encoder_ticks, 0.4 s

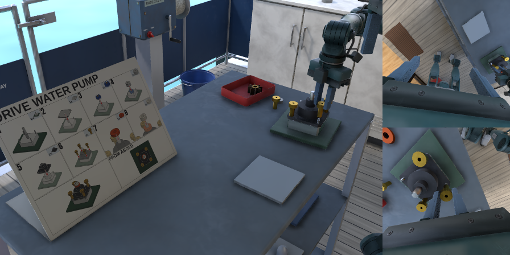R joints 73 65 -70 121 -94 97 -154, 385 -275 986, 1 0 -100, -47 88 0, 26. L joints 120 18 -83 68 -68 115 -123, 472 89 1267, 0 0 -100, 0 -100 0, 110. Torso joints 417. Base. Camera 860 672 1510, -8 -85 -53, -100 9 1
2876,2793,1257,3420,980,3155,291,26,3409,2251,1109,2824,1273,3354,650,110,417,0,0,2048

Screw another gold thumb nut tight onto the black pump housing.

2865,2794,1251,3425,964,3143,291,0,3409,2251,1109,2824,1273,3354,650,110,417,0,0,2048
